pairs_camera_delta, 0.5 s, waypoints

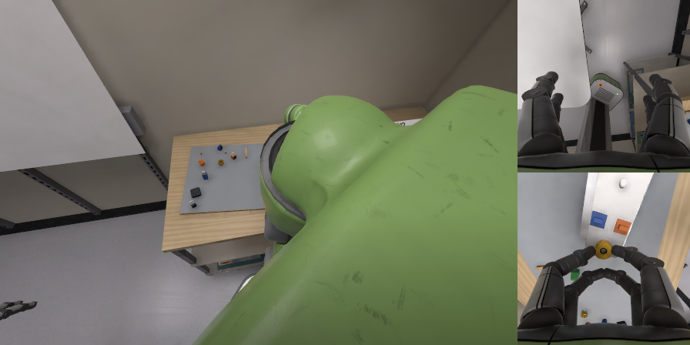R 128 -33 824, 0 57 82, 1 82 -57, 20, tips 18 -18 146, 18 18 146, -18 5 141, -18 -5 141. L -581 385 428, 0 57 82, 5 -82 57, 126, tips 18 74 147, 18 -74 147, -18 -74 147, -18 74 147. Base. Head -56 55. Camera 774, 0 -57 -82

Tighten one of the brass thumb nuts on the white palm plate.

R: position x=+1 y=-1 z=+2 rotation rx=-0.1 ry=+4.2 rz=+5.9 grip=-15 thumb thumb_x=+0 thumb_y=+33 thumb_z=-18 index index_x=+0 index_y=-44 index_z=-28 middle middle_x=+0 middle_y=-28 middle_z=-19 ring ring_x=+0 ring_y=+28 ring_z=-18 | L: position x=+0 y=+0 z=+0 | base forward=+0 left=+0 turn_left=+0.0
